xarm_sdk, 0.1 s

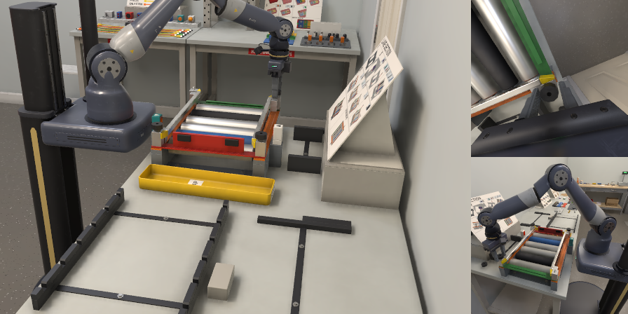R 566 290 141, 0 0 -100, 14 99 0, 39. Base. Camera 703 -1429 666, -15 90 -42, 98 17 3
arm.set_servo_cartesian([565.6, 290.1, 140.7, -180.0, 0.1, 172.0])
arm.set_gripper_position(304)
base.move(0.0, 0.0, 0.0)

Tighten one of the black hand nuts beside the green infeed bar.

arm.set_servo_cartesian([565.0, 290.1, 140.7, -179.9, 0.1, 166.7])
arm.set_gripper_position(3)
base.move(0.0, 0.2, 0.0)
